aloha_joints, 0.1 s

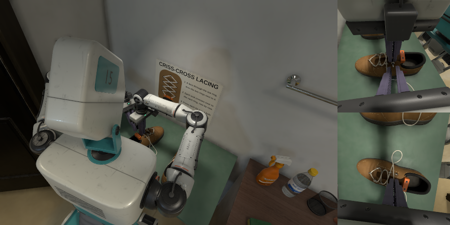R joints 100 2 -97 83 -80 85 7, 424 59 112, 0 -1 -100, -96 28 0, 3. L joints 108 39 -125 88 -30 65 98, 439 105 108, -30 -58 -76, -94 30 14, 15. Torso joints 300. Base. Camera -180 -269 924, 70 21 -68, 37 -92 9
[1.889, 0.685, -2.181, 1.535, -0.517, 1.126, 1.709, 0.11, 1.739, 0.028, -1.687, 1.452, -1.388, 1.492, 0.122, 0.03, 0.300, 0.000, 0.000, 0.000]

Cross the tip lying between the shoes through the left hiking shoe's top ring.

[1.884, 0.673, -2.178, 1.546, -0.518, 1.104, 1.720, 0.11, 1.738, 0.035, -1.685, 1.460, -1.391, 1.482, 0.139, 0.00, 0.300, 0.000, 0.000, 0.000]
